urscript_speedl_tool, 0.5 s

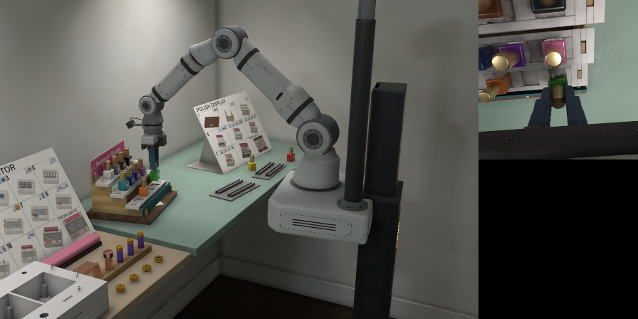R -299 670 1973, 0 100 1, 23 -1 97, 17. Camera 807, 0 31 95, 100 -1 0

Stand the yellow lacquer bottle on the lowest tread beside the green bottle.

speedl(in_tool([0.003, -0.002, 0.016, 0.00, 0.00, 0.00]), a=5)
rq_move(229)
